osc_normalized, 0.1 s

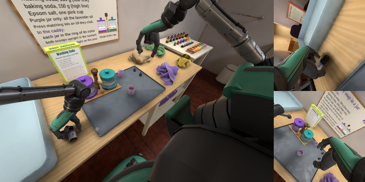R 398 -391 292, 0 0 -100, 97 26 0, 48, tips 15 15 124, 24 78 126, 6 78 125, -10 40 66, -22 39 59. L 399 36 26, -37 8 -92, -23 -97 0, 30, tips 15 -15 124, 15 -78 125, 6 -44 74, -10 -40 66, -22 -39 60. Base. Head -42 42. Camera 116 -56 494, 46 -50 -73, -66 -74 8

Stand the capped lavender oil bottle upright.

[0.000, 0.000, 0.000, 0.000, 0.000, 0.000, 0.00, 0.000, 0.000, 0.000, 0.000, 0.000, 0.000, 0.000, 0.000, 0.000, 0.000, 0.000, 0.000, 0.000, 0.000, 0.000, 0.000, 0.000, 0.000, 0.000, 0.000, 0.000, 0.36, 0.000, 0.000, 0.000, 0.000, 0.000, 0.000, 0.000, 0.000, 0.000, 0.000, 0.000, 0.000, 0.000, 0.000, 0.000, 0.000, 0.000, 0.000, 0.000, 0.000]
